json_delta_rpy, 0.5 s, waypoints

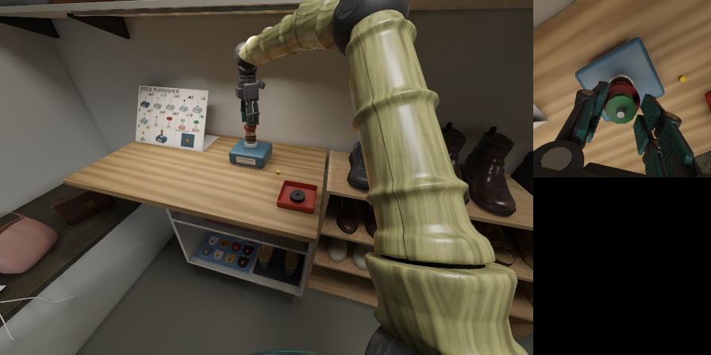R 909 -353 199, -1 -1 -100, -100 -3 1, 45. Head -27 36. Camera 128 -40 502, 72 -36 -59, -45 -89 0

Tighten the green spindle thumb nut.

{"arm": {"position": {"x": 0.4, "y": 0.2, "z": 0.2}, "rotation": {"roll": 0.2, "pitch": -0.4, "yaw": 37.6}, "grip": 0.22}}
